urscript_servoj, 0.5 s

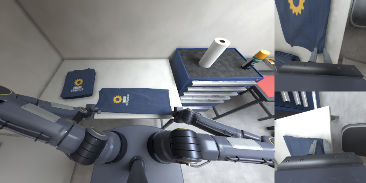R joints 95 67 63 147 -136 61 -23, 295 -298 856, 41 -2 -91, -91 4 -41, 20. L joints 58 35 14 138 -3 -23 -144, 323 343 856, 45 -2 -89, -89 4 -45, 20. Torso joints 588. Base. Head 0 57. Camera 41 0 1588, 54 0 -84, 0 -100 0
servoj([1.6511, 1.1753, 1.1002, 2.5606, -2.3784, 1.0722, -0.3972]) # right
rq_move(208) # right
servoj([1.0117, 0.6049, 0.2379, 2.4130, -0.0469, -0.4093, -2.5086]) # left
rq_move(210) # left
set_torso([0.588])
set_base([0.000, 0.000, 0.0000])
set_head([0.0000, 0.9992])

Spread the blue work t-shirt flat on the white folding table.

servoj([1.5306, 0.9327, 1.2743, 2.4631, -1.8022, 1.0528, -0.5579]) # right
rq_move(186) # right
servoj([0.4994, 0.4073, -0.1819, 2.3522, 0.2798, -0.0428, -2.5948]) # left
rq_move(184) # left
set_base([0.000, 0.000, -0.0002])
